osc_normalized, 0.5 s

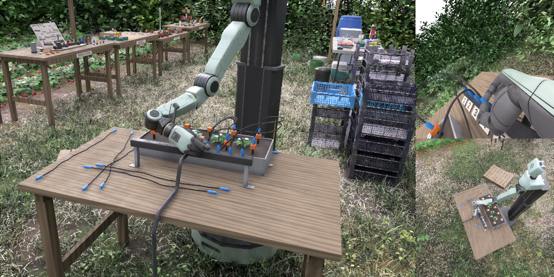R 592 185 912, -68 58 -43, 65 76 -1, 0, tips 24 42 128, 25 66 130, 8 54 76, -13 51 67. Base. Camera 1693 988 1507, -75 -55 -38, -60 80 3

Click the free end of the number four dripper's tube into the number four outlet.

[-0.001, -0.002, -0.022, 0.000, 0.000, 0.000, 0.99, 0.000, 0.000, 0.000, 0.000, 0.000, 0.000, 0.000, 0.000, 0.000, 0.000, 0.000, 0.000, 0.000, 0.000, 0.000]
